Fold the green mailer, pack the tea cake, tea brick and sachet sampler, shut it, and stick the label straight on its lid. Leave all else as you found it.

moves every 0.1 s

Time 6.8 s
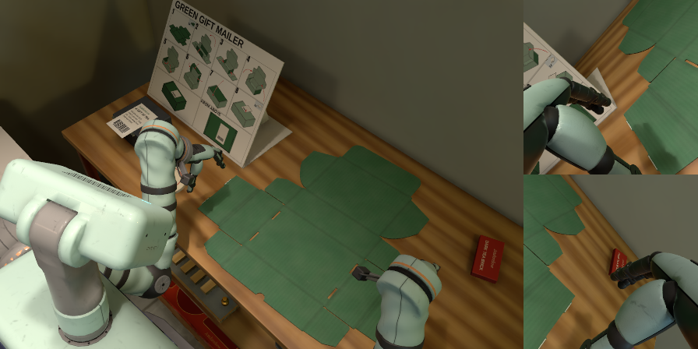C550 R564720360500600500568500574081t513490603i518589604m503590605e539735302 L465731441500600500433500426081t513510603i518411604m503410605e437746385

R499498499 L499498499
B499495501
L499499500 B497482502
B496468503
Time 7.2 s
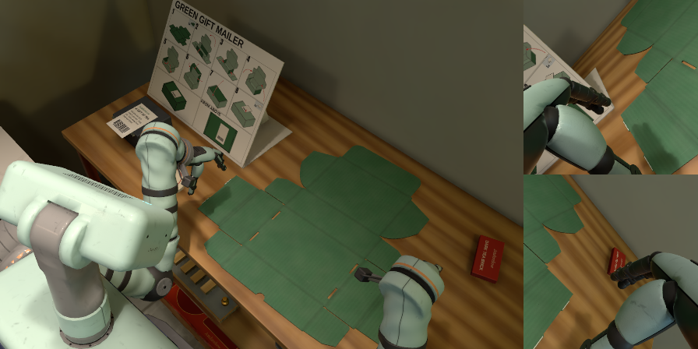C550 R566719358500600499567500574081t513490603i518589604m503590605e541735299 L466732439500600499433500426081t513510603i518411604m503410605e439746382

B495461503
R504500494 B495465503
B497478502
hold
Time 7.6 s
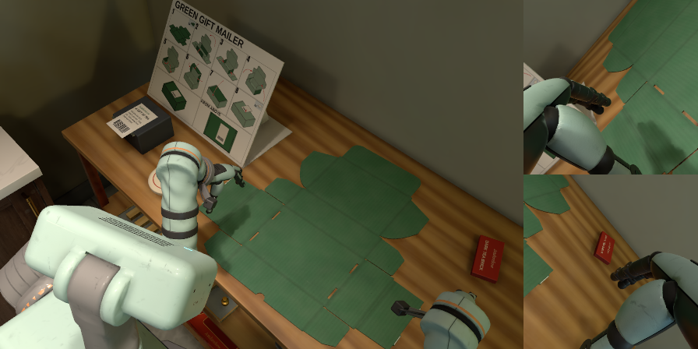C550 R577720345499600501567500574081t513490603i518589604m503590605e550735289 L477730426499600501433500425081t513510603i518411604m503410605e447746372

hold
hold
hold
hold
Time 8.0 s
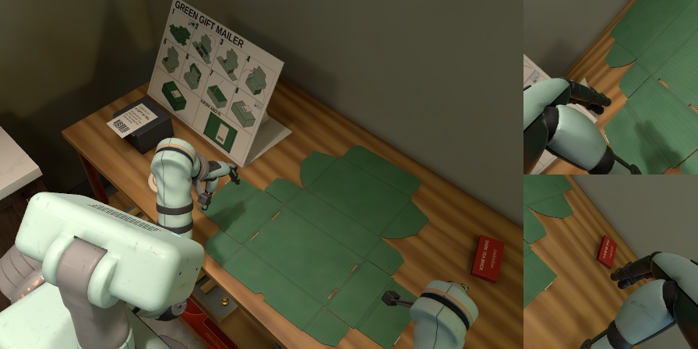C550 R575720348500600500567500574081t513490603i518589604m503590605e550735289 L474731429500600500433500425081t513510603i518411604m503410605e447746372

hold
hold
hold
L497499501
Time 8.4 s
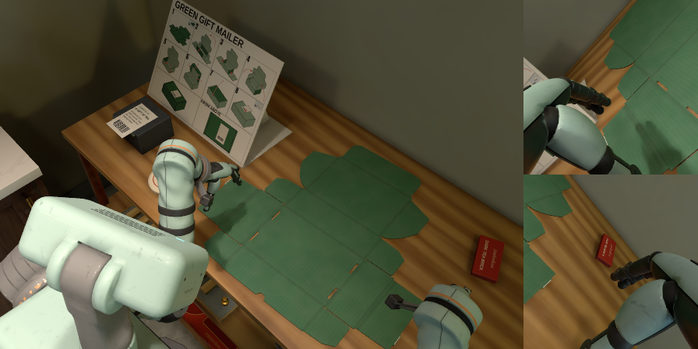C550 R575720348500600500567500574081t513490603i518589604m503590605e550735289 L475731428500600500433500425081t513510603i518411604m503410605e447746372

hold
L501498499501501500500
L508496502502506499500
L519494507504514499500
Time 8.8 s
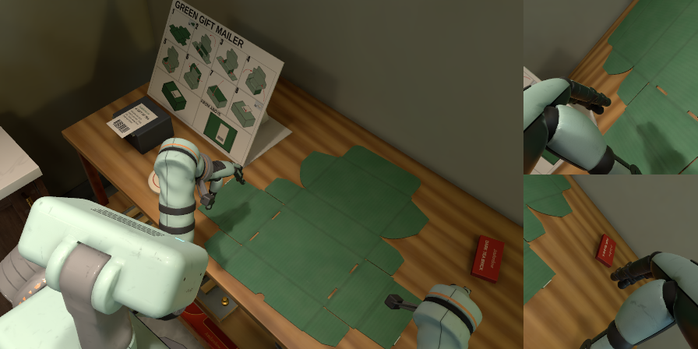C550 R575720347500600500567500574081t513490603i518589604m503590605e550735289 L478730429500600502428502430081t513510603i518411604m503410605e447746373

L529493510507523498500e480499531
L535494511508530497500e470497541
L536499510506534497500e463492548
L531505509503535498500e458486551
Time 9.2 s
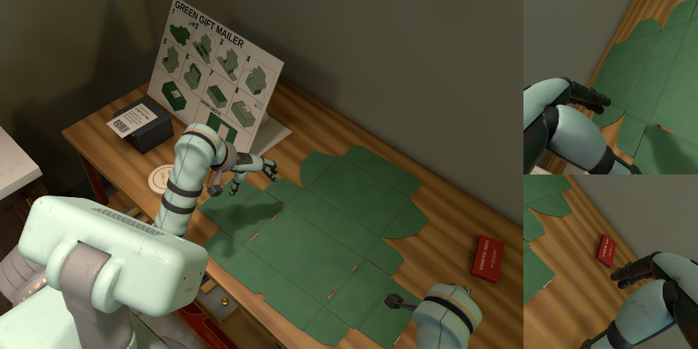C550 R575720348500600500567500574081t513490603i518589604m503590605e550735289 L494730434505599511405508470081t513510603i518411604m503410605e436744390

L521510511500532497500e455480549
L509513517497526496500e453475544
L497513523495518495500e454471538
L488510528495510494500e459471530
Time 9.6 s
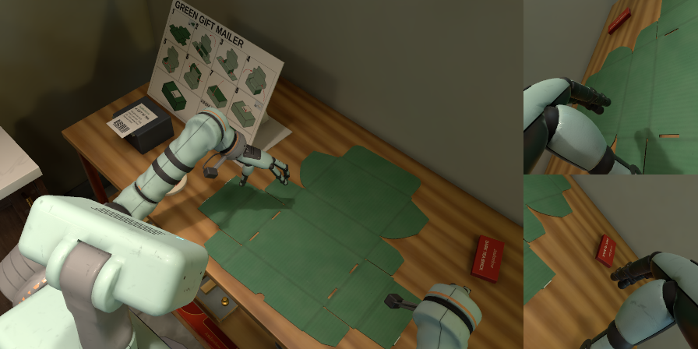C550 R575720348500600500567500574081t513490603i518589604m503590605e550735289 L497736442512599503401512503081t513510603i518411604m503410605e417733410

L484506530496503494500e466473522
L485503526497500495500e475479515
L489500518498499497500e486486509
L495499508e495494504
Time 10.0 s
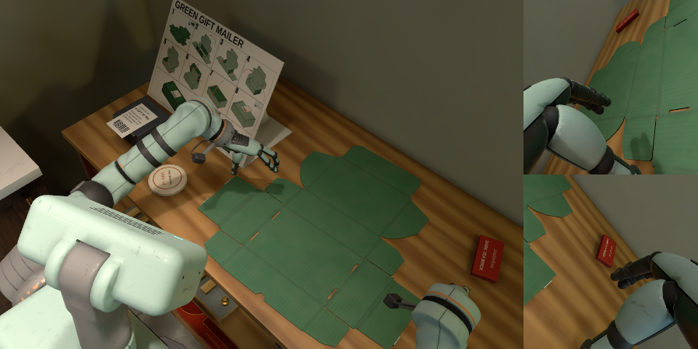C550 R575720348500600500567500574081t513490603i518589604m503590605e550735289 L493738452517599499402517503081t513510603i518411604m503410605e406724418

L499498501
hold
hold
hold
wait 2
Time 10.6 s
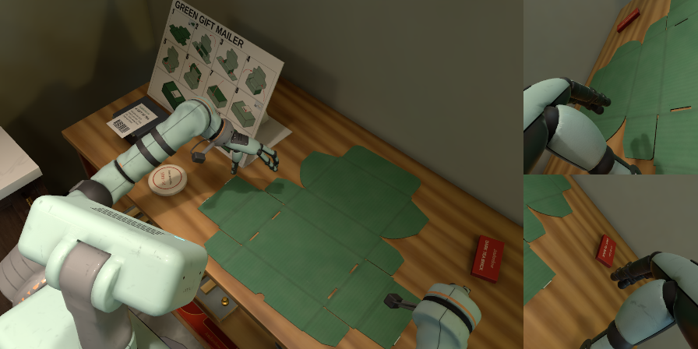C550 R575720348500600500567500574081t513490603i518589604m503590605e551735289 L493738452517599499402517503081t513510603i518411604m503410605e405723418

L499497498
hold
hold
hold
R498499501500498500500 L500498499
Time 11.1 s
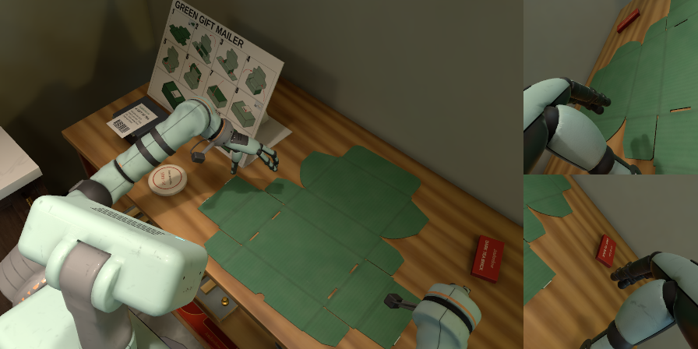C550 R575720348500600500567500574081t513490603i518589604m503590605e551735289 L493737452517599499402517503081t513510603i518411604m503410605e405723418

R494502507499494502500e500499503
R488505515498488504500e504495501
R482509524498481505500e506493502
R477512531499475506500e507491503
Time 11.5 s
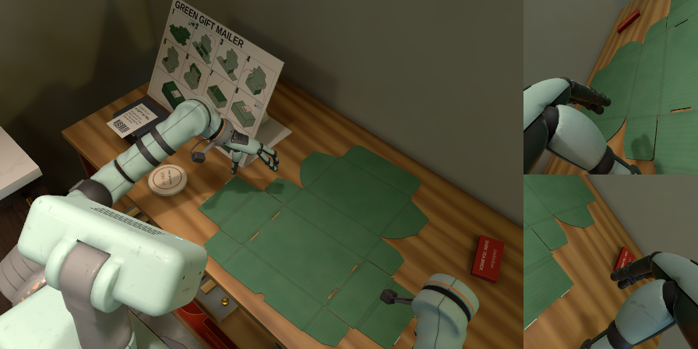C550 R570723355495600497552505585081t513490603i518589604m503590605e552733290 L493737452517599499402517503081t513510603i518411604m503410605e405723418

R477513535502472506500e508490503
R479514538505472505500e509489502
R484515538508474503500e509488501
R490515536511476500500e509488500
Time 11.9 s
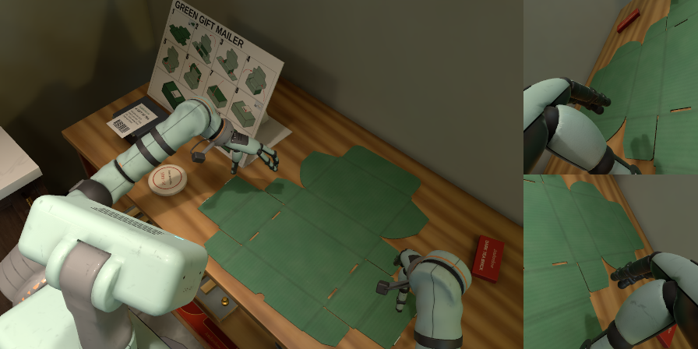C550 R562730372490599498513503599081t513490603i518589604m503590605e557727290 L493737452517599499402517503081t513510603i518411604m503410605e405723418

R497515532512481498500e508489500
R503513528513486496500e507490500
R507510522512490495500e505492499
R508507515509493495500e503495500
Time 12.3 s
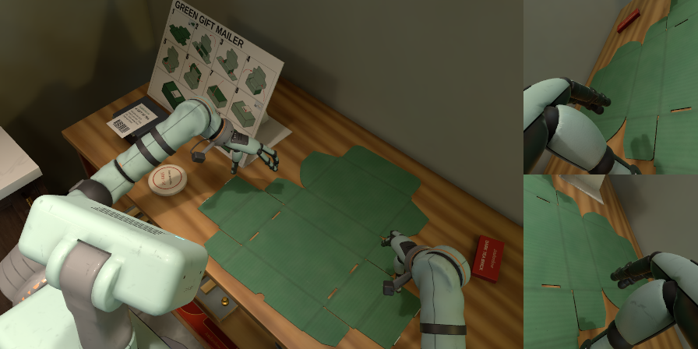C550 R563736385495599512490488599081t513490603i518589604m503590605e560722290 L493737452517599499402517503081t513510603i518411604m503410605e405723418

R506503508506497497500e502497500
R502500503503499499500
hold
R499499499501500500500
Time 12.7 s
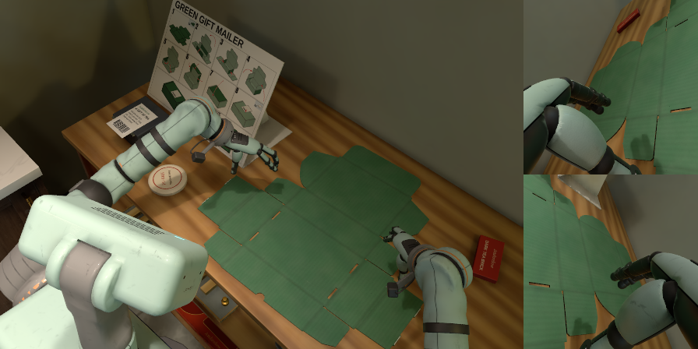C550 R565737388497599517486483598081t513490603i518589604m503590605e561722290 L493737452517599499402517503081t513510603i518411604m503410605e405723418

hold
hold
Li499500500m500504500
Li498500500m500524497
Li496500500m501545480
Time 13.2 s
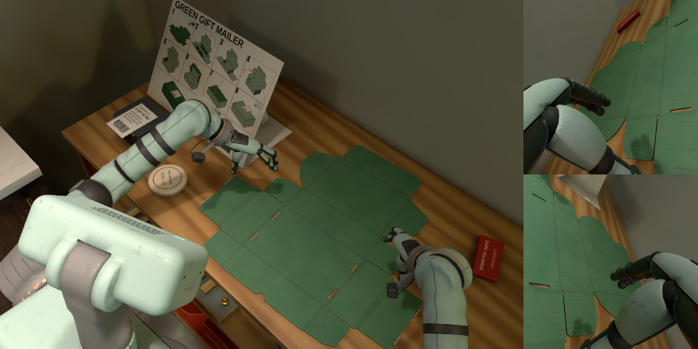C550 R565738388497598517486483597081t513490603i518589604m503590605e561722289 L493737452517599499402517503081t513510603i517411604m503417605e405723418

Li496500500m501546466
Lm501528462
Lm500509477
Lm501502489
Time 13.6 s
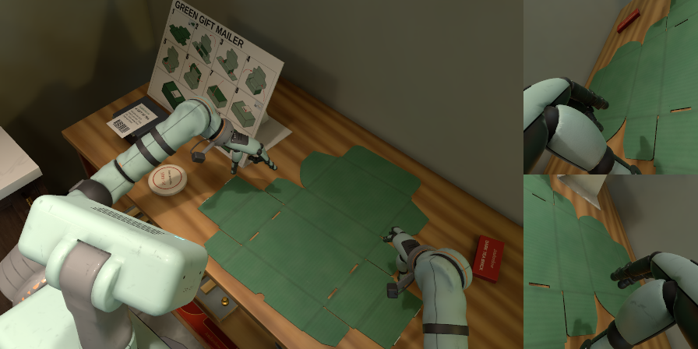C550 R565738388497598517486483597081t513490603i518589604m503590605e561722289 L493737452517599499402517503061t513511603i513412604m505462567e405723418

Lm501501496
hold
Ri499500500m500496500
Ri498500500m500476497
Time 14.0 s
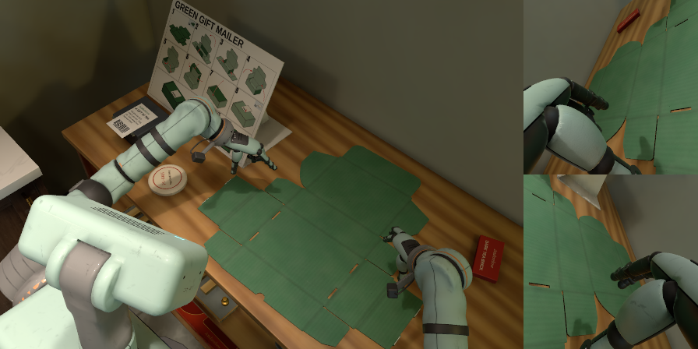C550 R565738388497598517486483597081t513490603i518589604m503589605e561722289 L493737452517599499402517503060t513511603i513412604m506463563e405723418

Ri496500500m501455480
Ri496500500m501454466
Rm501471462
Rm500489478
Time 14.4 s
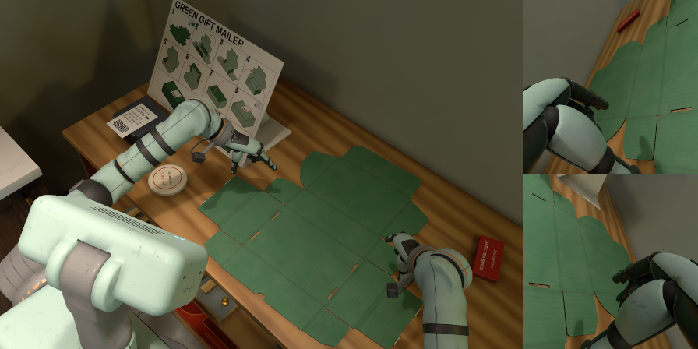C550 R565738388497598517486483597062t513490603i514588604m504539575e561722289 L493737452517599499402517503060t513511603i513412604m506463563e405723418

hold
Rm501500495
Rt500502501i500498501 L500499499t500498501i500502501
R502502501500499500500t500507501i500493500 L501502501t500493501i500508499
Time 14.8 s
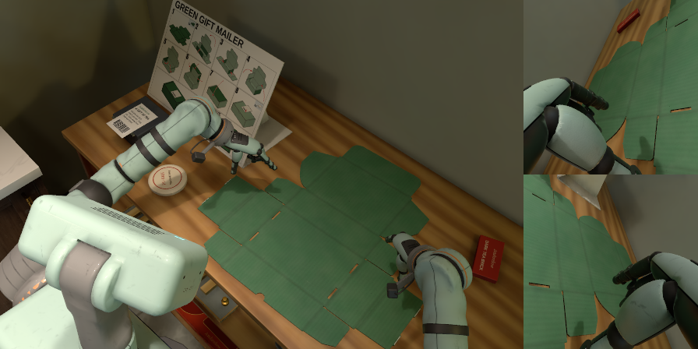C550 R565738388497598517486483597060t513490603i513587604m505537563e561722289 L493737452517599499402517503060t513510603i513413604m506463563e405723418

R504505503t500510498i500488494 L503505504501501500500t500490498i500512494
R505507505500498500500t500512494i500488490 L505507505501502500500t500488494i500512490
R506508505i500489487 L505508505500502500500i500511488
R506507505500499499500i500490491 L505507505500502499500i500510492
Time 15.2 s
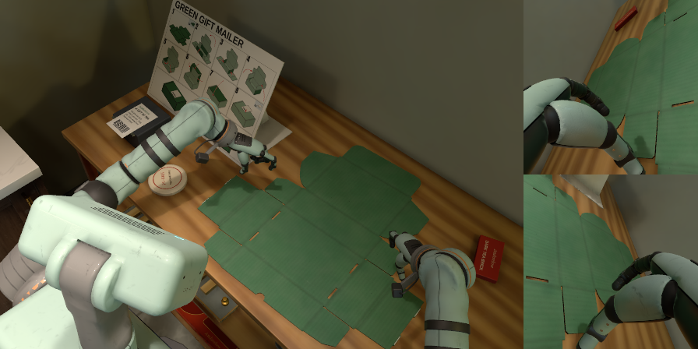C550 R567741390497599517484483597035t516507603i513572596m506537562e560722292 L495741454517599499402517506035t516493603i513429596m506463563e408724418

R505506505501498499500t497498492i501490496 L504506505t497502492i501510496
R505507504501498500500i501490499 L504506505501501500500i501509499
R505507504500499500500t499499488i501495500 L505507505501502500500t499501488
R505507505500499500500t499506492i500495500 L505507506t499494492i500506500
